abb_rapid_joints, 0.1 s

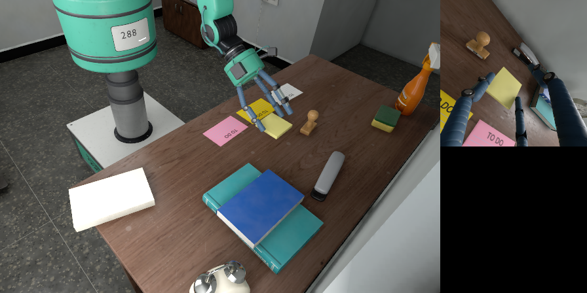R joints -8 14 60 94 8 -42 88, 767 77 88, 81 2 -58, 58 1 81, 89. Torso joints 154. Camera 1091 -500 606, -48 51 -71, 70 71 5
MoveAbsJ [-7.9,13.7,59.7,93.5,7.7,-41.6,88.1], vmax, fine, tool0;
g_MoveTo 88.5;
Set_torso [154.1];

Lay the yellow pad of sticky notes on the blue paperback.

MoveAbsJ [-3.5,13.0,57.9,92.8,3.0,-38.2,89.2], vmax, fine, tool0;
g_MoveTo 76.4;
